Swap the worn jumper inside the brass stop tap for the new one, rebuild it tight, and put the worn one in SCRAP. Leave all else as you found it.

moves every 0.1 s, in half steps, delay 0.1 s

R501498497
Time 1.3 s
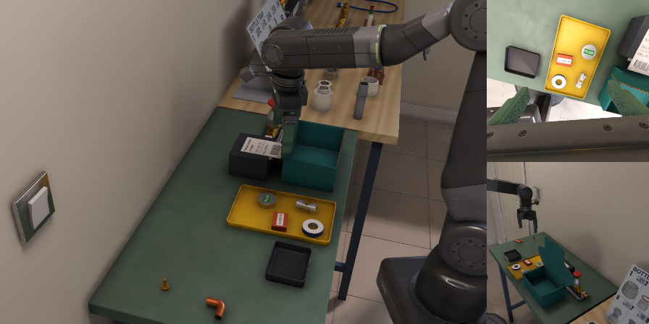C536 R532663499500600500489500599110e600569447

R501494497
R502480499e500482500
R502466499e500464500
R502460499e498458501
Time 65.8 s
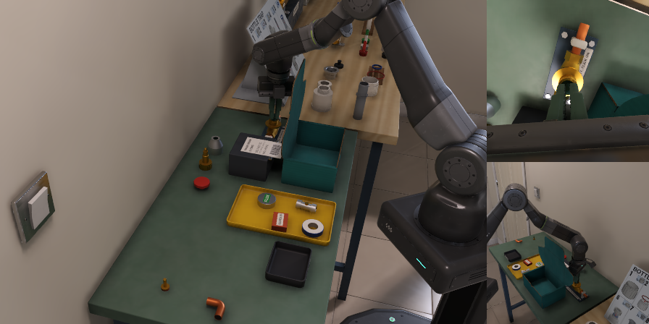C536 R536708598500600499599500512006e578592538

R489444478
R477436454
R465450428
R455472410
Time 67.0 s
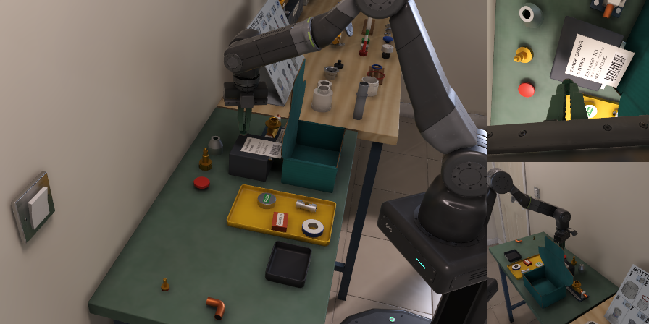C536 R510690549500600500599500512006e576580509

R452484402
R451486400
R451486400
R454492406
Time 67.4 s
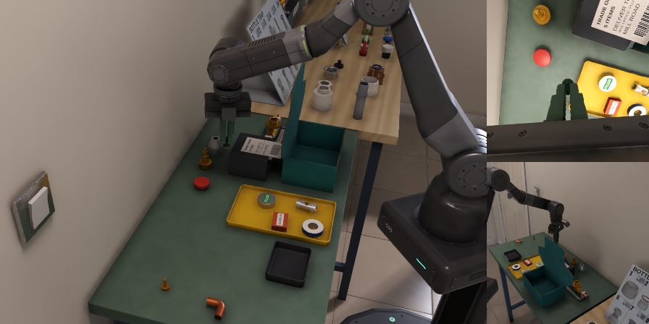C536 R499687527500600500599500512006e573580498

R462522420
R472558439
R484586467
R498600490
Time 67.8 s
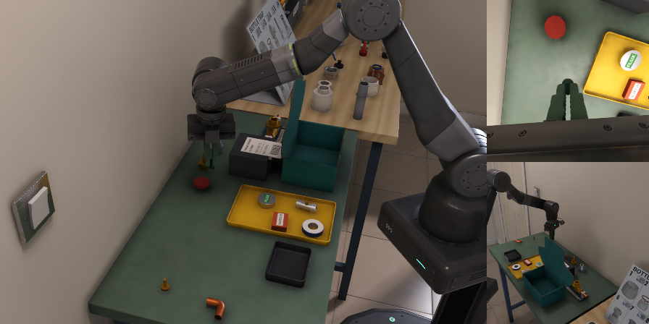C536 R491695511500600500599500512006e566584491

R502604500
R504596501
R502572500
R504546499
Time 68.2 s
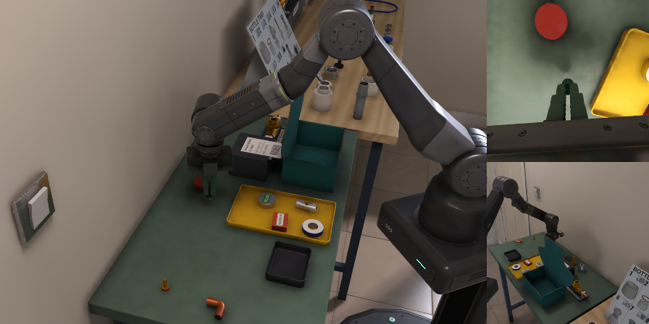C536 R491717511501600500599500512006e556594491

R504528499
R502518500
R502508500
hold
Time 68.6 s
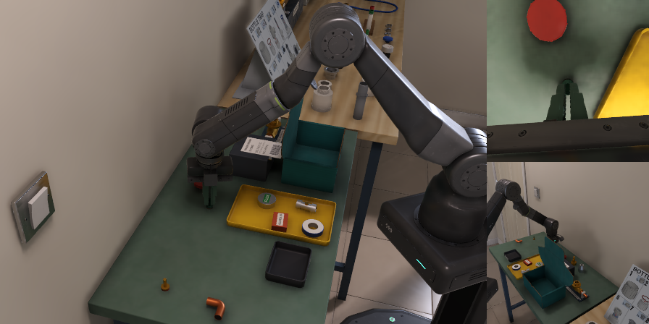C536 R491723511500600500599500512006e553598491

hold
R502500500500500500524
hold
hold
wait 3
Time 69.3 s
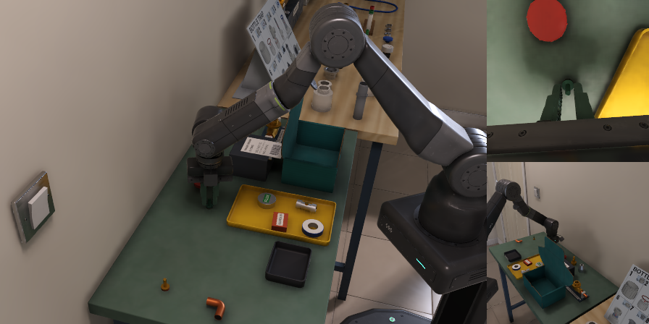C536 R491723511500600500599500512027e552598491

hold
hold
hold
R502484498
R502468498
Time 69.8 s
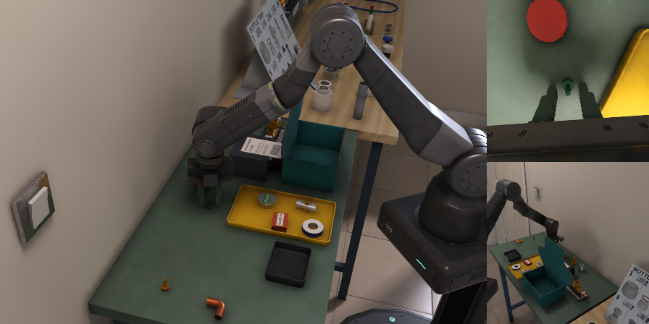C536 R491723511500600500599500512030e552598491

R503442497
R503422493
R495422468
R484440438
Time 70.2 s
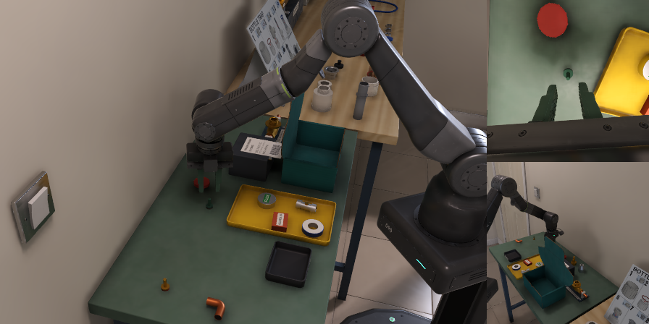C536 R490710510500600500599500512030e558592490

R477468415
R475488405
R476498401
R476498401
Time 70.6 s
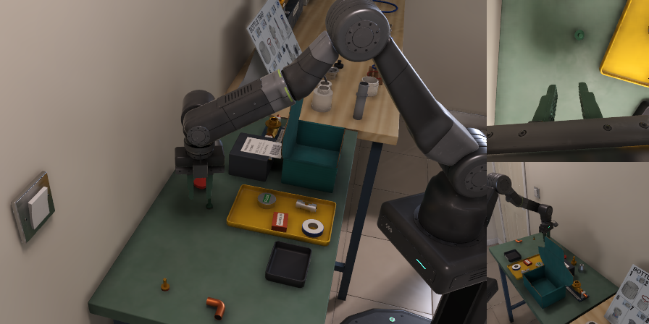C536 R485704491500600500599500512030e559590482

R474498401
R474500401
R476500401
R476500401
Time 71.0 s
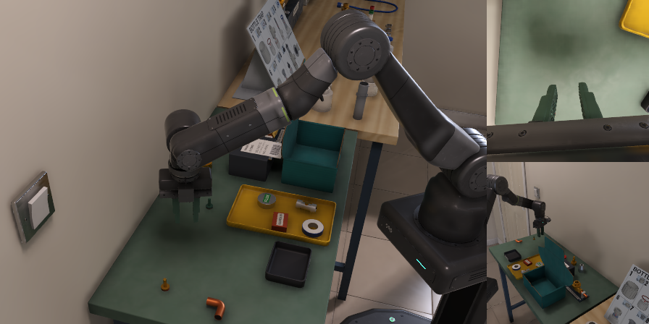C536 R479704470500600500599500512030e557594470

R474498401
R474502403
R479518415
R483536434
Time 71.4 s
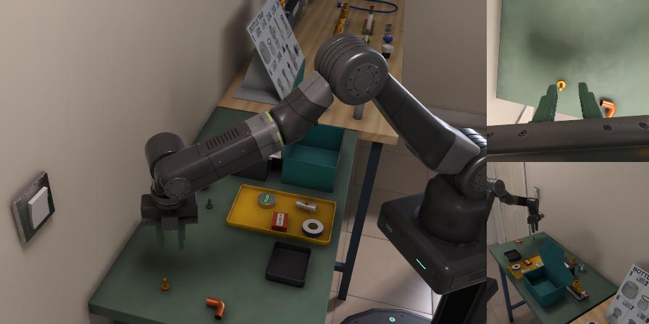C536 R473705448500600500599500512030e554601459

R490538463
R497530486
R502514498
hold
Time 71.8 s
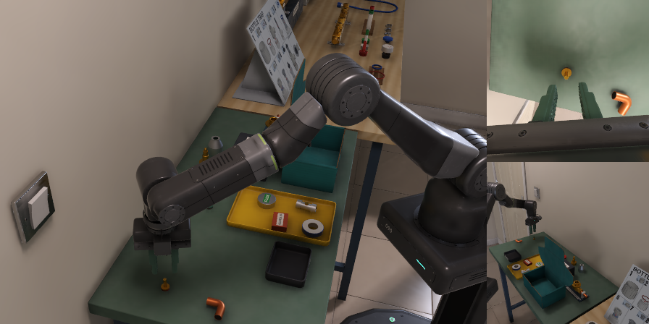C536 R471712441500600500599500512030e551608454

hold
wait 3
R501498504
hold
hold
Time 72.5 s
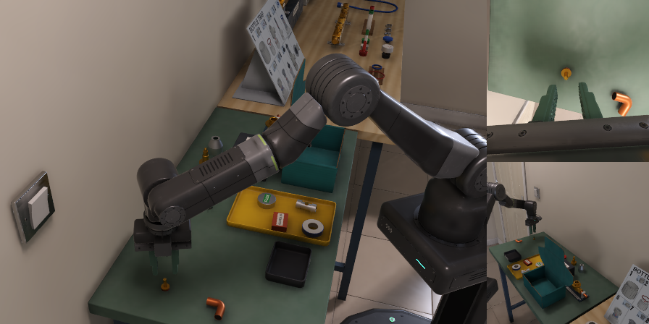C536 R471712441500600500599500512030e551608454

R502500502
hold
R502500502
R498508502
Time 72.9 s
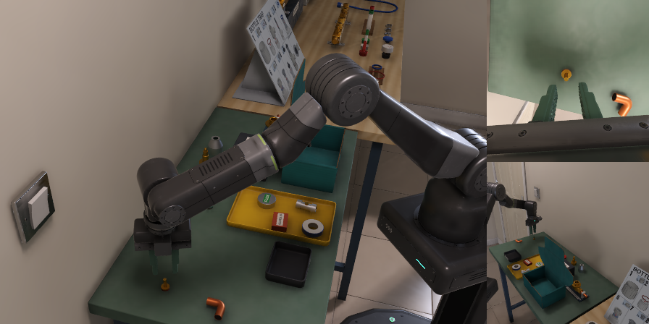C536 R471713442500600500599500512030e551608454

R497518505
R499530504
R500536502
R502534502
